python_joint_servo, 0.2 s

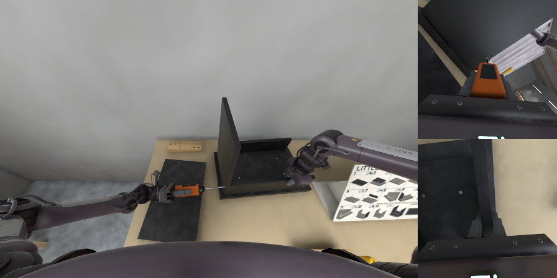R joints 92 71 -120 104 -63 -7 26, 399 -372 877, 0 -1 -100, -100 -9 0, 18. L joints 37 54 -101 84 20 57 -84, 359 93 868, 8 -100 1, -63 -5 77, 42. Torso joints 798. Base. Head 0 50. Camera 128 5 1505, 64 0 -77, 0 -100 0
right.servo_j([1.599, 1.246, -2.086, 1.815, -1.095, -0.116, 0.455])
right.gripper.move(0.018)
left.servo_j([0.651, 0.949, -1.764, 1.474, 0.352, 0.992, -1.460])
left.gripper.move(0.042)
torso.move(0.798)
base.move(0.000, 0.000, 0.000)
head.move(-0.001, 0.871)

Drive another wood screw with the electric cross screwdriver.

right.servo_j([1.574, 1.226, -2.096, 1.807, -1.064, -0.113, 0.463])
right.gripper.move(0.000)
left.servo_j([0.662, 0.932, -1.769, 1.498, 0.346, 0.945, -1.474])
left.gripper.move(0.032)
torso.move(0.797)
